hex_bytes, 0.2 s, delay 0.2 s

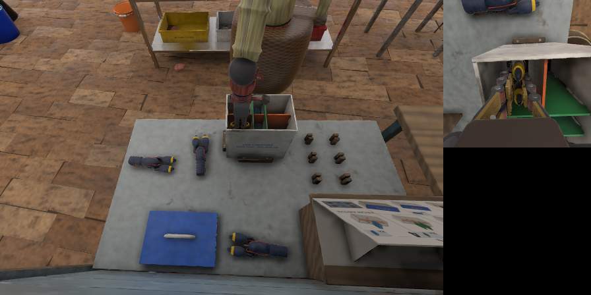R 50 673 460, 1 100 -1, 4 1 100, 14. Base. Camera 821, -3 88 48, 100 4 0

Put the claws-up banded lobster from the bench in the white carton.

80080B800800800800C8C800800800
